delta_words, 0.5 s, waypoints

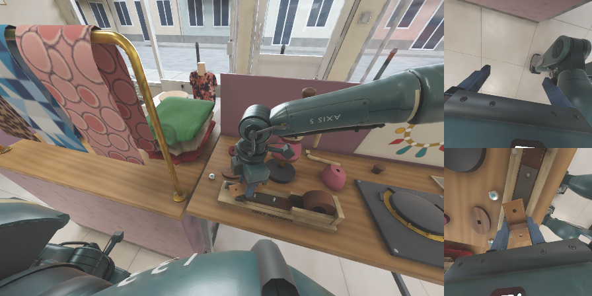R 69 364 254, 1 100 0, 24 0 -97, 37. L -309 613 75, 0 100 -1, 97 0 -26, 110. Base. Camera 1220, 0 65 76, 100 0 0

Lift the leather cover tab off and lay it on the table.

R left 113 down 10 away 19 ccw 56 close 17 L right 0 B500500500
